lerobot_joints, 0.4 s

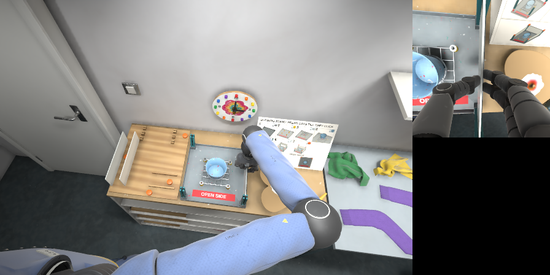R joints 101 70 -125 96 -62 -6 -152, 690 -648 136, 9 -8 -99, -4 -100 8, 0, tips 0 -11 176, 15 9 178, -15 10 177. Torso joints 853. Base. Camera 131 -499 1312, 52 6 -85, 11 -99 0
{"j1.pos": 100.8, "j2.pos": 69.7, "j3.pos": -125.2, "j4.pos": 96.5, "j5.pos": -62.1, "j6.pos": -6.0, "j7.pos": -152.0, "grip.pos": 0, "thumb_x.pos": 0.0, "thumb_y.pos": -10.9, "thumb_z.pos": 175.8, "index_x.pos": 15.2, "index_y.pos": 8.8, "index_z.pos": 177.8, "middle_x.pos": -15.2, "middle_y.pos": 9.5, "middle_z.pos": 177.4, "t1.pos": 853.3, "forward.pos": 0.0, "left.pos": 0.0, "turn_left.pos": 0.0}

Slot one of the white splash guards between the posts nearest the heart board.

{"j1.pos": 100.5, "j2.pos": 69.8, "j3.pos": -125.2, "j4.pos": 96.5, "j5.pos": -61.7, "j6.pos": -6.2, "j7.pos": -152.1, "grip.pos": 0, "thumb_x.pos": 0.0, "thumb_y.pos": -3.9, "thumb_z.pos": 172.8, "index_x.pos": 15.2, "index_y.pos": 2.8, "index_z.pos": 175.8, "middle_x.pos": -15.2, "middle_y.pos": 3.5, "middle_z.pos": 175.4, "t1.pos": 853.3, "forward.pos": -0.1, "left.pos": 0.0, "turn_left.pos": 0.0}
